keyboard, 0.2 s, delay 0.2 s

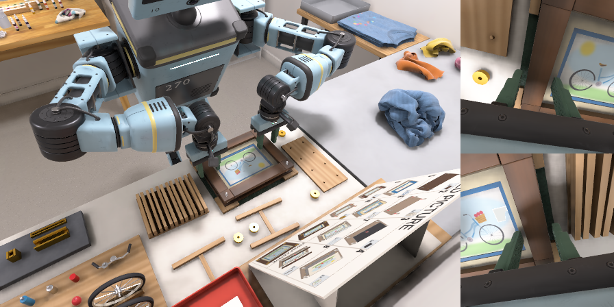R -74 664 518, 0 100 1, -86 1 -51, 46. L 115 662 632, 0 100 1, -86 1 -51, 46. Base. Camera 706, -1 75 66, 100 1 0

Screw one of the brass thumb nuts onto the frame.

R> d12 r19 s27 q14 x8 L> d7 r17 w8 q2 x8
